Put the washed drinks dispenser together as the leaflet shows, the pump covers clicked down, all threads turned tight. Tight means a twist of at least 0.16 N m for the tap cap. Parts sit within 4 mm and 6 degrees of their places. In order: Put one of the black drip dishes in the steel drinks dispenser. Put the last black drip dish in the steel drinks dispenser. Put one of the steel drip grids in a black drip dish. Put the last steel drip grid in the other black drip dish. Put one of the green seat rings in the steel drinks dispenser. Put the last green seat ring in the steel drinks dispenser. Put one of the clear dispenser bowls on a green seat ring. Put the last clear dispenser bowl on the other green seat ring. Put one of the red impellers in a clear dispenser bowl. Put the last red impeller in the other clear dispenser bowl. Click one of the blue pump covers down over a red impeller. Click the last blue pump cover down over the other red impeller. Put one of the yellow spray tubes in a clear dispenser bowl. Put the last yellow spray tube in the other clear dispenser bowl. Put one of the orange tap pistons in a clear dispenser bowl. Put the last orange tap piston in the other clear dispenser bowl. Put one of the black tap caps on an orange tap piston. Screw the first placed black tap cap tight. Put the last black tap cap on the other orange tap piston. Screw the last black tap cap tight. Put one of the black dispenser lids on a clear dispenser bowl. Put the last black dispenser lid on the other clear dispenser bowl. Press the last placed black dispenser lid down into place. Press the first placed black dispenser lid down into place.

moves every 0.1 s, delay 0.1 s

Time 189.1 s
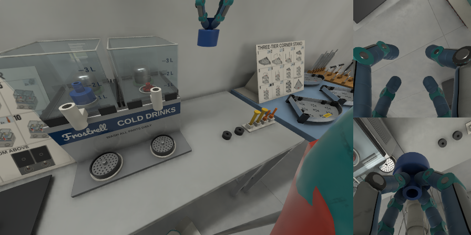C539 R516502344500600500564500423013t500487623i513500622m500514623r486500623e588451337 L384543202500600500578500562045t500530623i529500623m500471623r471500623e384448142 E462540

R449488498501483501500m499471480
R449497497500483500500m499471480e449502509
R450506497500485500500m499471480
R454514497501491500500m499471480
R460519496501496501500t500522485i471500478m499468476r532500476
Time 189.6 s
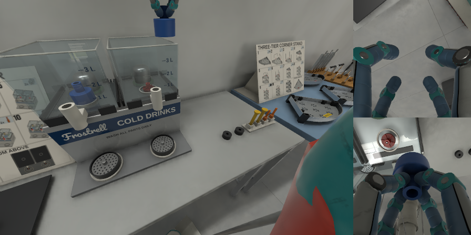C539 R488498343500600500584500446013t500487623i513500622m500514623r486500623e560453343 L384543202500600500578500562045t500530623i529500623m500471623r471500623e384448142 E462540

R472521497t500524483i468500474m499466472r534500472
R485522498t500523484i469500476m499467474r533500474
R494528498t500521487i472500480m499470478r530500478
R499536499t500519488i474500482m498472481r528500480
R501541499m498472481e500519502
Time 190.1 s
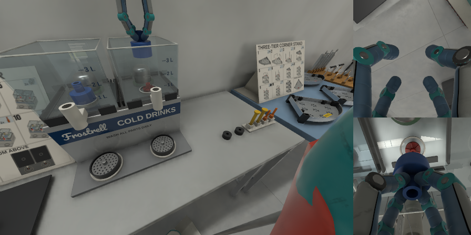C539 R475511342500600500586500449013t500488623i513500622m500514623r487500623e548460344 L384543202500600500578500562045t500530623i529500623m500471623r471500623e384448142 E462540

R501540499m498472480e500518501 Le500500500
R501532499m498472480e498514500
R501524499m498472481e499513500 Le501502498
R500510500t499521487i473500480m498470479r530500478
Rt499519488i474500482m498472481r528500480
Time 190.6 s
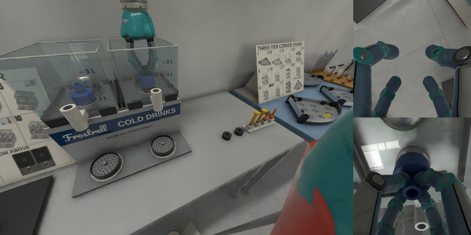C539 R475530342499600500586501449013t500487623i513500622m500514623r486500623e547469344 L384543202500600500578500562045t500530623i529500623m500471623r471500623e384448142 E462540

Rm498472481
Rm498472481
Rm498472481
Rm498472481
R501499499m498472481
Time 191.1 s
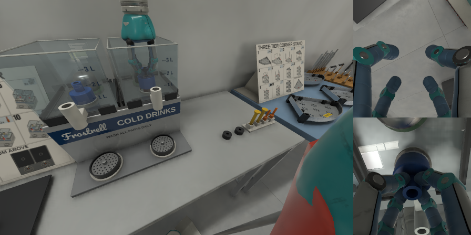C539 R475531342499600500586501449013t500487623i513500622m500514623r486500623e547469344 L384543202500600500578500562045t500530623i529500623m500471623r471500623e384448142 E462540

Rm498472481
R501499499m498472481
Rm498472481
Rm498472481
Rt499519488m498472481
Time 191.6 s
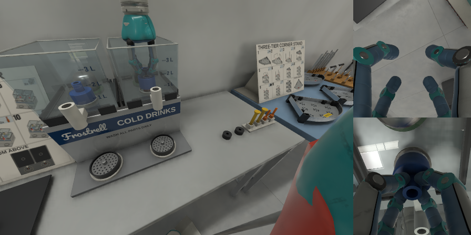C539 R475531342499600500586501449013t500487623i513500622m500514623r486500623e548470344 L384543202500600500578500562045t500530623i529500623m500471623r471500623e384448142 E462540

R501499499t499519488m498472481
R501501499t499519488m498472481
R501502499t499519488m498472481
Rt499519488m498472481
Rt499519488m498472481
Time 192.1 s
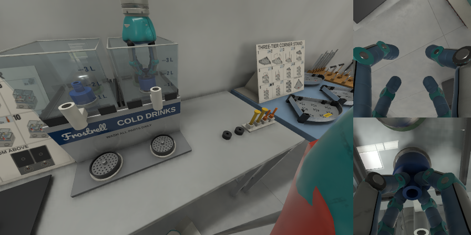C539 R475532341499600500586501449013t500487623i513500622m500514623r486500623e548470344 L384543202500600500578500562045t500530623i529500623m500471623r471500623e384448142 E462540

Rt499519488m498472481
Rt499519488m498472481
R500500499t499519488m497472481
R500502499t499519488m497472481
R500503499t499519488m497472481
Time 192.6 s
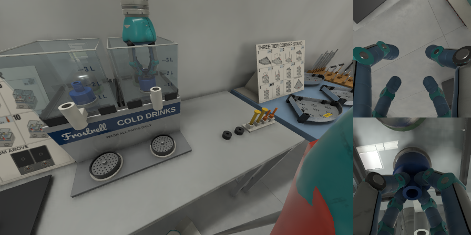C539 R475532341499600500586501449013t500487623i513500622m500514623r486500623e548470344 L384543202500600500578500562045t500530623i529500623m500471623r471500623e384448142 E462540

R501504499t499519488m497472481
R501504499t499519488m497472481
R500504499t499519488m497472481
R500503499t499519488m497472481
R500499500t499522486i471500478m497469477r531500477
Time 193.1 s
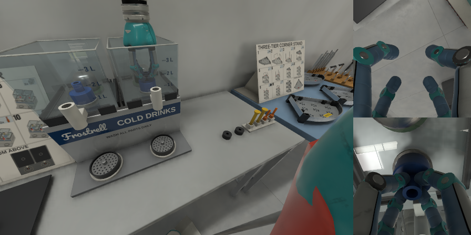C539 R475534341499600501586501449013t500487623i513500622m500514623r487500623e547471344 L384543202500600500578500562045t500530623i529500623m500471623r471500623e384448142 E462540

R501499499t499524483i468500474m498466473r534500473
Rt499524483m498466473
R501499499t499524483m497466473
Rt499524483m497466473
Rt499524483m497466473
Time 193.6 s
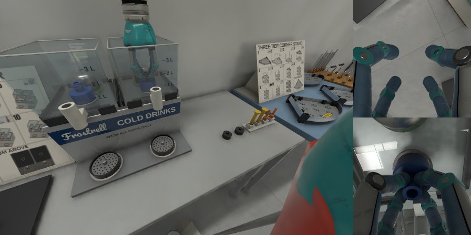C539 R475534341499600500586501449013t500488623i513500622m500514623r487500623e547471344 L384543202500600500578500562045t500530623i529500623m500471623r471500623e384448142 E462540

Rt499523484i469500475m497467474r533500474
R501501499t499519488i474500482m497472481r528500481
R501504499t499519488m497472481
R501506499t499520487i472500480m497470479r530500479
R501508499t499523485i469500476m497467475r533500475
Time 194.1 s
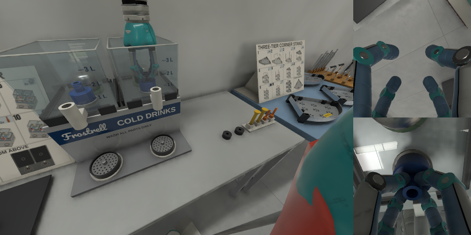C539 R475534341499600501586501449013t500487623i513500622m500514623r487500623e547472344 L384543202500600500578500562045t500530623i529500623m500471623r471500623e384448142 E462540

R501509499t499525482i467500472m497465471r535500471
R501510499t499526481i466500471m497464470r536500469
R501510499t499526481m497464470
R501510499499500499500
hold
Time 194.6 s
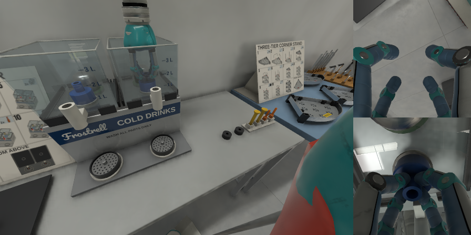C539 R475535342499600501586501449012t500488622i513500622m500514622r487500622e547472344 L384543202500600500578500562045t500530623i529500623m500471623r471500623e384448142 E462540

hold
R500497500t500519488i474500482m500472481r528500481
R501495498t500506497i491500496m500491496r509500496
Rt500499500i501500500m500501500r499500500
R501496498t500498500i502500500m500502500r498500500
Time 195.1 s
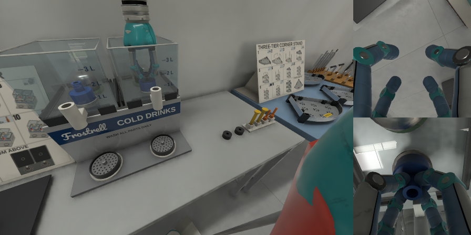C540 R475534341500600500586500449014t500487623i514500622m500514623r486500623e547472344 L384543202500600500578500562045t500530623i529500623m500471623r471500623e384448142 E462540

Rt500498499i502500499m500503499r498500499
Rt500497499i503500499m500504499r496500499
Rt500492500i508500500m500507500r492500500
hold
Ri505500501m500505501
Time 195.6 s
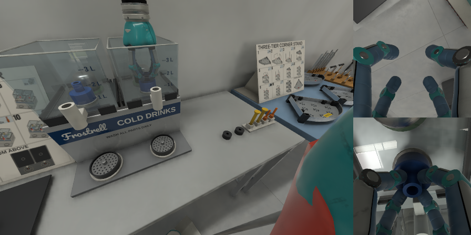C539 R475534341500600500586500449025t500481623i519500622m500519622r481500622e547471344 L384543202500600500578500562045t500530623i529500623m500471623r471500623e384448142 E462540

hold
hold
R500488500
R500476500
R500465499
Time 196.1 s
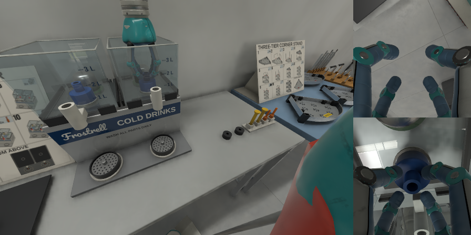C539 R475531341500600500586500449034t500476623i524500623m500524623r477500623e547471344 L384543202500600500578500562045t500530623i529500623m500471623r471500623e384448142 E462540

R502458499
R507454501500504500500
R515457503500508500500t500499500i501500500m500501500r499500500
R530465505500512500500
R544475507500516500500r499500500e543483499
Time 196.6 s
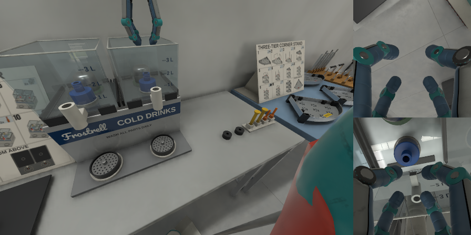C539 R480510342499600500582501442035t500475623i524500623m500524623r476500623e551461344 L384543202500600500578500562045t500530623i529500623m500471623r471500623e384448142 E462540

R553486508500518500500e551486496
R555495507499518500500
R554505505499518499500
R553513504500518499500
R551520502500518500500
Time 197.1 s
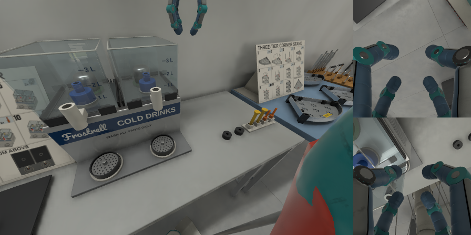C539 R507507346500600500558500419036t500475623i525500623m500524623r476500623e577455341 L384543202500600500578500562045t500530623i529500623m500471623r471500623e384448142 E462540

R549525501499518500500
R546529500499518500500
R544531499500518500500
R544532499500518499500
R544533498500518499500
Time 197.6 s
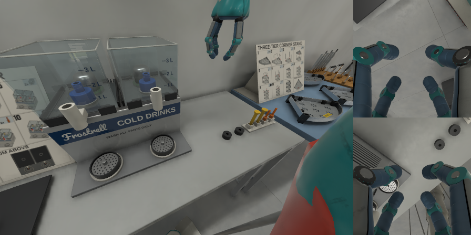C539 R533522347500600500528500404036t500475623i525500623m500524623r476500623e601455331 L384543202500600500578500562045t500530623i529500623m500471623r471500623e384448142 E462540

R543534497500518500500
R542535497500518500500
R541534497500518500500
R541535497500518500500
R541536497500518500500
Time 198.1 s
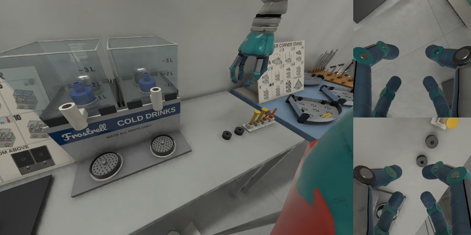C539 R555542345500600500494500400036t500475623i525500623m500524623r476500623e613453321 L384543202500600500578500562045t500530623i529500623m500471623r471500623e384448142 E462540

R540536496500517500500
R538534497500512500500
R533531497500506500500
R522525498
R511518499
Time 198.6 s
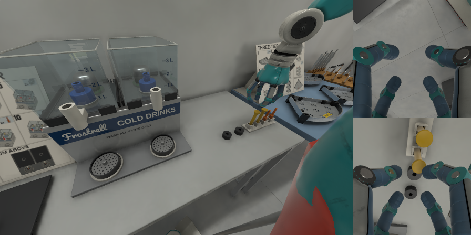C539 R575561344500600499473500404036t500475623i525500623m500524623r476500623e616453317 L384543202500600500578500562045t500530623i529500623m500471623r471500623e384448142 E462540

R504508500
hold
R500499499
hold
R500500499
R499506497
R498513494
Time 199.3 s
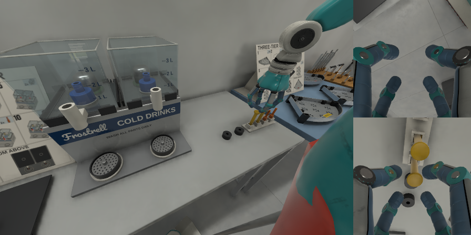C539 R576564344500600500473500404036t500475623i525500623m500524623r476500623e616456318 L384543202500600500578500562045t500530623i529500623m500471623r471500623e384448142 E462540

R499516496
R499516499
R500509500
hold
R500499499
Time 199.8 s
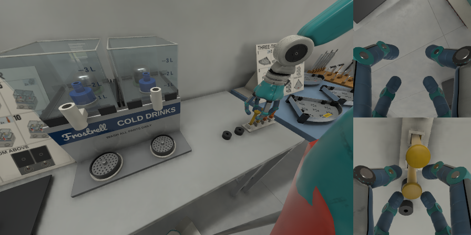C539 R576572342500600500473500404036t500475623i525500623m500524623r476500623e615461321 L384543202500600500578500562045t500530623i529500623m500471623r471500623e384448142 E462540

R500499499t500504500i496500500m500495500r504500500
Rt500505500i495500500r505500500
Rt500505500i495500500m500495500r505500500
Rt500505500i495500500m500494500r505500500
Rt500505500i495500500m500494500r505500500
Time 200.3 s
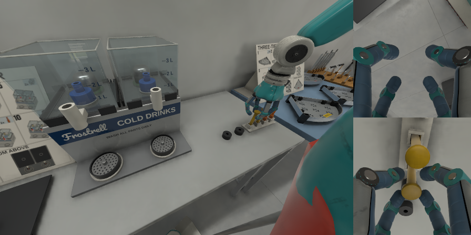C539 R576572342500600500473500404027t500480623i521500623m500520623r479500623e615461321 L384543202500600500578500562045t500530623i529500623m500471623r471500623e384448142 E462540

Rt500505500i495500500m500494500r505500500
Rt500505500i494500500m500494500r505500500
Rt500505500i494500500m500494500r505500500
Rt500505500i494500500m500494500r505500500
Rt500505500i494500500m500493500r506500500
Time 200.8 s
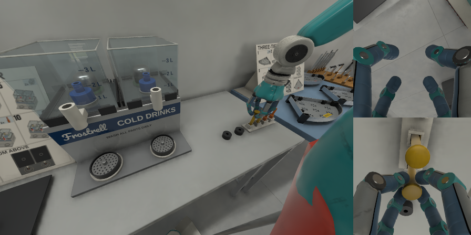C539 R576572342500600500473500404012t500487623i513500624m500512624r486500623e615461321 L384543202500600500578500562045t500530623i529500623m500471623r471500623e384448142 E462540

Rt500500499i498500500m500498499r506500500
Rt500504497i493500496m500492495r506500496
Rt500509495i488500493m500486492r511500493
Rt500511495i486500491m500485491r512500492
Rt500508496i489500494m500488493r510500494
